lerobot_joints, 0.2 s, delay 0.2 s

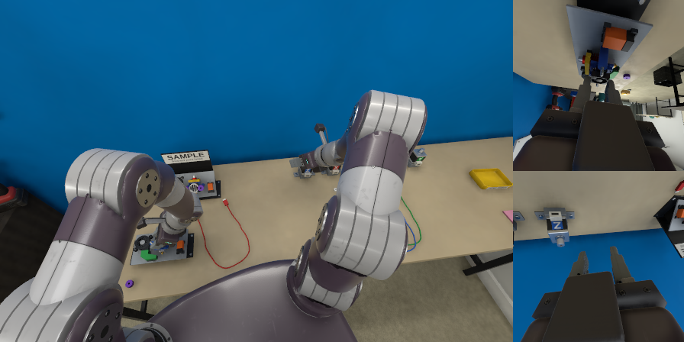R joints 42 4 50 97 80 34 62, 435 -359 158, 60 20 -77, -14 98 15, 43. L joints -30 18 44 103 -59 44 -21, 360 167 90, 15 60 -79, -97 25 1, 29. Torso joints 783. Base. Camera 11 -29 772, 57 -22 -79, -37 -93 0
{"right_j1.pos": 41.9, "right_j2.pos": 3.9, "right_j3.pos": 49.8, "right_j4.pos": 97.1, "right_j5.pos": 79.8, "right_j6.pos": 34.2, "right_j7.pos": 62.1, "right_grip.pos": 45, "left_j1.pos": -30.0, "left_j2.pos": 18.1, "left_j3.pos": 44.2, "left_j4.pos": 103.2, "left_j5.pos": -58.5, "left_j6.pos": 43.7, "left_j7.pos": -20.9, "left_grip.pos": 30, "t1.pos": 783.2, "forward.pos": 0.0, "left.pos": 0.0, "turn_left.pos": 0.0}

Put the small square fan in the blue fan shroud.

{"right_j1.pos": 41.9, "right_j2.pos": 3.9, "right_j3.pos": 49.8, "right_j4.pos": 97.1, "right_j5.pos": 79.8, "right_j6.pos": 34.2, "right_j7.pos": 62.1, "right_grip.pos": 45, "left_j1.pos": -30.1, "left_j2.pos": 18.9, "left_j3.pos": 45.0, "left_j4.pos": 102.5, "left_j5.pos": -59.6, "left_j6.pos": 43.2, "left_j7.pos": -19.6, "left_grip.pos": 0, "t1.pos": 783.2, "forward.pos": 0.0, "left.pos": 0.0, "turn_left.pos": 0.0}
